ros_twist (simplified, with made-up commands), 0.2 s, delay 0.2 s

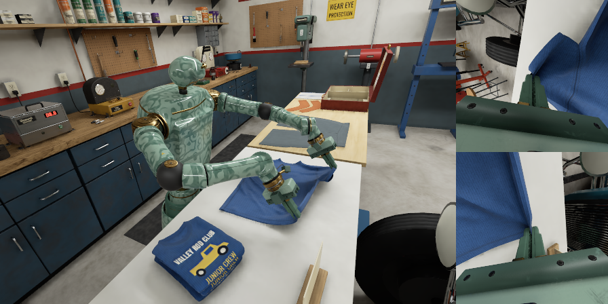R 706 -204 71, 58 1 -82, 82 0 58, 3. L 779 144 84, 58 -1 -81, -81 0 -58, 3. Base. Camera 836 -822 631, -46 76 -45, 87 48 -8

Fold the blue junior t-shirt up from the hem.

right_twist: {linear: {x: 0.000, y: 0.000, z: 0.000}, angular: {x: 0.00, y: 0.00, z: 0.00}}
right_gripper: {position: 0.000}
left_twist: {linear: {x: 0.000, y: 0.000, z: 0.000}, angular: {x: 0.00, y: 0.00, z: 0.00}}
left_gripper: {position: 0.000}
cmd_vel: {linear: {x: 0.024, y: -0.003}, angular: {z: 0.00}}
